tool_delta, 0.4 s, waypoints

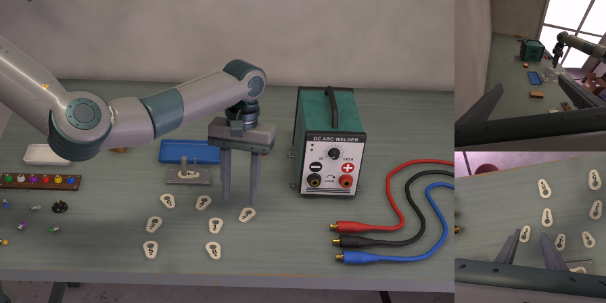R 56 904 1114, 1 99 -15, -96 6 29, 46. L -425 651 1551, 87 37 -34, -21 -34 -92, 128. Camera 964, 2 58 81, 100 -3 0

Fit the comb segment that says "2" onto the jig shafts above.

R510489509490508523500 L500500500500500500500
